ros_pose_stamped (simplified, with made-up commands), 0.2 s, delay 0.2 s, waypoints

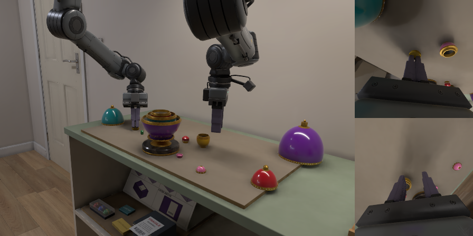R 305 -116 97, 0 0 -100, -76 -64 0, 41. L 204 224 33, -21 -37 -90, 87 -50 0, 4. Base. Camera -273 -695 335, 57 78 -26, 81 -59 2
right_pose: {position: {x: 0.3051, y: -0.1165, z: 0.0973}, orientation: {x: 0.907, y: -0.421, z: 0.000, w: 0.001}}
right_gripper: {position: 0.0409}
left_pose: {position: {x: 0.2039, y: 0.2238, z: 0.0326}, orientation: {x: 0.845, y: 0.489, z: -0.189, w: 0.109}}
left_gripper: {position: 0.0038}
base: {forward: 0.0000, left: 0.0000, turn_left: 0.000}

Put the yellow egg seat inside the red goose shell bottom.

right_pose: {position: {x: 0.3052, y: -0.1162, z: 0.0978}, orientation: {x: 0.906, y: -0.424, z: 0.000, w: -0.002}}
left_pose: {position: {x: 0.2036, y: 0.2238, z: 0.0312}, orientation: {x: 0.845, y: 0.489, z: -0.188, w: 0.108}}
left_gripper: {position: 0.0080}
base: {forward: 0.0002, left: 0.0000, turn_left: 0.001}
